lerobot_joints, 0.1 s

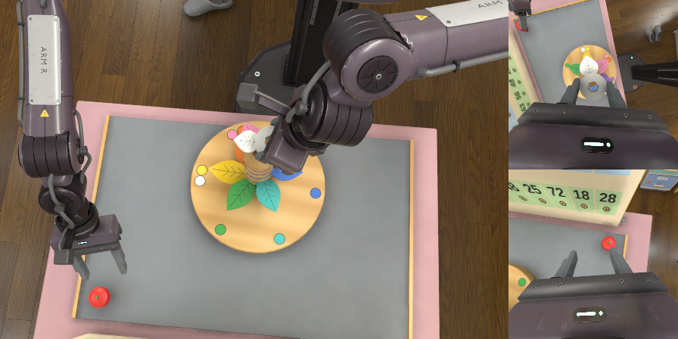R joints 92 55 -110 70 -37 8 92, 697 -372 141, 56 19 -80, 32 -95 -1, 62. L joints 124 10 -101 84 -67 43 70, 461 -91 363, -10 -32 -94, -96 26 1, 49. Torso joints 759. Base. Camera 676 -86 1044, -24 -3 -97, -15 99 0
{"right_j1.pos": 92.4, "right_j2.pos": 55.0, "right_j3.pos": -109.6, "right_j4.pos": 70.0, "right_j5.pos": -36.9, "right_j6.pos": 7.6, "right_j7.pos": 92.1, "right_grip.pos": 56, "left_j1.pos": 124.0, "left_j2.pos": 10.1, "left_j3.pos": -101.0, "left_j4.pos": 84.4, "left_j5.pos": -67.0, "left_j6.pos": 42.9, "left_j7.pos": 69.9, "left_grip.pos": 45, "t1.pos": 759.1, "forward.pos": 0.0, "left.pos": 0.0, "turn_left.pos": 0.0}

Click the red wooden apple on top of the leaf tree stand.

{"right_j1.pos": 87.7, "right_j2.pos": 49.5, "right_j3.pos": -108.0, "right_j4.pos": 62.6, "right_j5.pos": -36.0, "right_j6.pos": 1.4, "right_j7.pos": 100.5, "right_grip.pos": 56, "left_j1.pos": 123.7, "left_j2.pos": 7.2, "left_j3.pos": -101.3, "left_j4.pos": 81.6, "left_j5.pos": -66.4, "left_j6.pos": 43.3, "left_j7.pos": 68.4, "left_grip.pos": 36, "t1.pos": 759.1, "forward.pos": -0.1, "left.pos": 0.0, "turn_left.pos": 0.0}
